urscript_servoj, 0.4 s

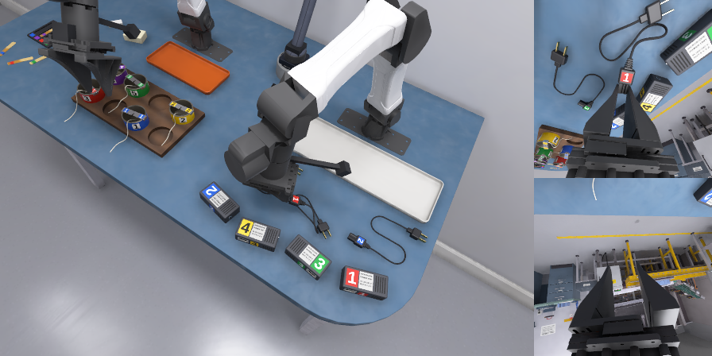R joints 13 14 76 53 84 -3, 486 -189 199, 56 23 -80, -33 94 5, 40. L joints 17 23 88 66 88 -51, 410 222 73, 4 -5 -100, 93 37 2, 15. Camera 731 338 687, -46 -24 -85, -55 83 6
servoj([0.2201, 0.2491, 1.3207, 0.9319, 1.4629, -0.0601]) # right
rq_move(119) # right
servoj([0.2992, 0.3939, 1.5319, 1.1604, 1.5377, -0.8888]) # left
rq_move(204) # left

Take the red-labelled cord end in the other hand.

servoj([0.3657, 0.2491, 1.4055, 0.6004, 1.3787, -0.1546]) # right
servoj([0.1566, 0.3817, 1.4777, 1.1884, 1.4198, -0.5276]) # left
rq_move(238) # left
